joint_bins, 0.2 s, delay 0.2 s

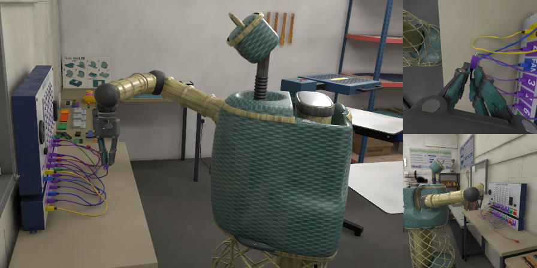R joints 102 29 92 117 -73 -84 -9, 566 72 161, -6 14 -99, 99 14 -4, 12. Torso joints 551. Base. Camera 46 1353 694, 14 -95 -30, -99 -16 5

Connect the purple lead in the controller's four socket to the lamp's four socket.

130 136 125 119 130 130 164 0 127 128 128 128
